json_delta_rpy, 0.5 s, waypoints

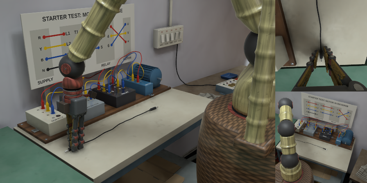R 538 321 21, 0 7 -100, -100 0 0, 20. Base. Camera -239 847 561, 63 -69 -35, -74 -67 -1

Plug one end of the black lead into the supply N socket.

{"arm": {"position": {"x": 0.0, "y": 0.2, "z": -2.8}, "rotation": {"roll": 0.1, "pitch": -0.2, "yaw": -0.4}, "grip": 0.00}}
